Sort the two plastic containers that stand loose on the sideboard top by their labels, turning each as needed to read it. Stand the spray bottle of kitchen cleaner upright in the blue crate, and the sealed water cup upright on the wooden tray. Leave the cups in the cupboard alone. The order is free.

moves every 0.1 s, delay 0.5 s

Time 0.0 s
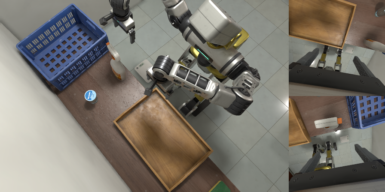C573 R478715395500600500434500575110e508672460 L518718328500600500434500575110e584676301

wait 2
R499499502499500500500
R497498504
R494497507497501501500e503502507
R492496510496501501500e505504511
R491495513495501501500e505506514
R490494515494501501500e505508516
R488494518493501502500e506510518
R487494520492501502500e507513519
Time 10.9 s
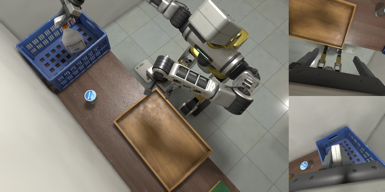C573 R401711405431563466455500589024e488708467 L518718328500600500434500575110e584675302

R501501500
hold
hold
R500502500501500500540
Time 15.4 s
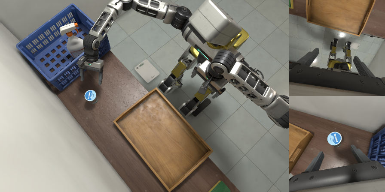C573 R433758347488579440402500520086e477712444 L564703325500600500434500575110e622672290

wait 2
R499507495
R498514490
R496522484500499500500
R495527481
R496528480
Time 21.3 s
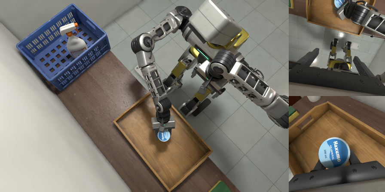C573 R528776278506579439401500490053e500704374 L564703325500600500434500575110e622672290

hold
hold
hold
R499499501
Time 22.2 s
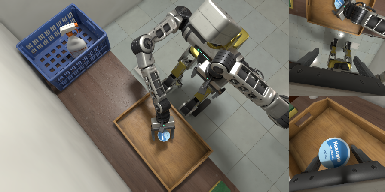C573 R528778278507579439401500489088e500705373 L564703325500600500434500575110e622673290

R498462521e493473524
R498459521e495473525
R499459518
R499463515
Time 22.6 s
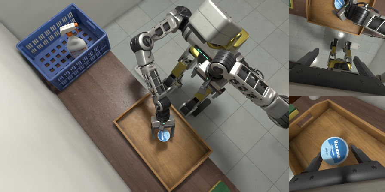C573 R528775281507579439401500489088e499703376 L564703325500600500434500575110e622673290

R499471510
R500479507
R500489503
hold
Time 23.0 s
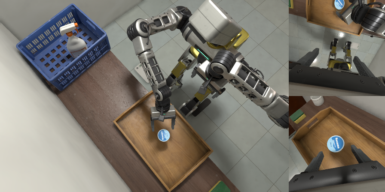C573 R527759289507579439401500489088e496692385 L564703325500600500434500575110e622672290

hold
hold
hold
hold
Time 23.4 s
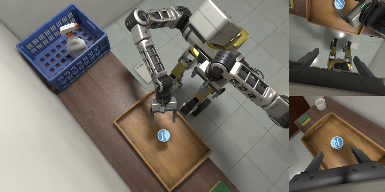C573 R526746294507579439401500489088e494687392 L564703325500600500434500575110e622672290

hold
hold
hold
hold
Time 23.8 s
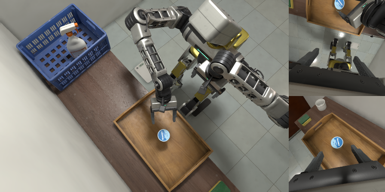C573 R526745294507579439401500489088e494687393 L564703325500600500434500575110e622672290

hold
hold
hold
hold
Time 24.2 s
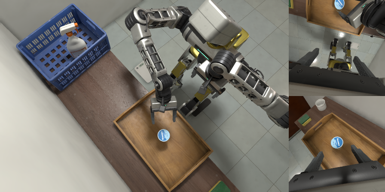C573 R526745294507579439401500489088e494687393 L564703325500600500434500575110e622672290

hold
hold
hold
hold
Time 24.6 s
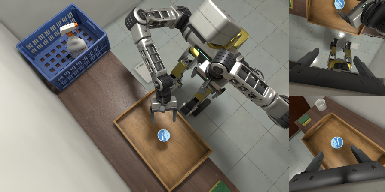C573 R526745294507579439401500489088e494687393 L564703325500600500434500575110e622672290

done
